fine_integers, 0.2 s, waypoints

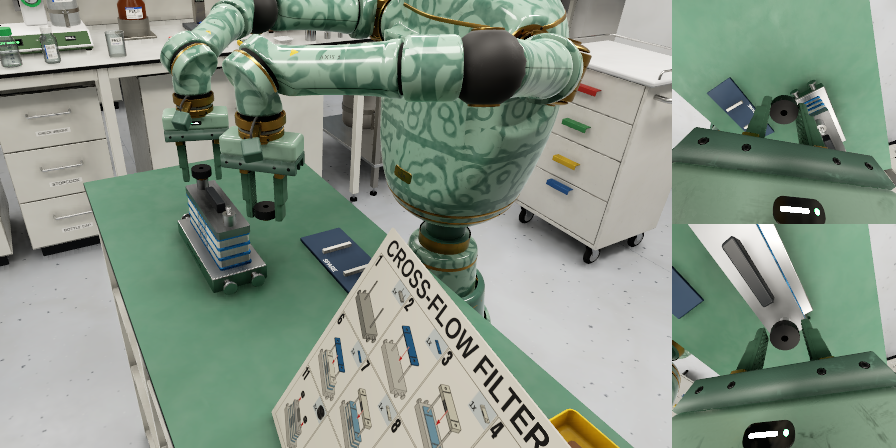R 569 -66 138, 0 1 -100, 95 -30 -1, 47. L 547 183 181, -1 1 -100, 72 -69 -2, 34. Base. Camera 818 851 591, -44 -74 -52, -87 49 3
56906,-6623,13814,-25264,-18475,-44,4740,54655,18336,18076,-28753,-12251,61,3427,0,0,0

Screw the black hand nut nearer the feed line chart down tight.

56894,-6669,13855,-19510,-24463,13,4740,54654,18327,18088,-28753,-12251,60,2375,11,9,-1
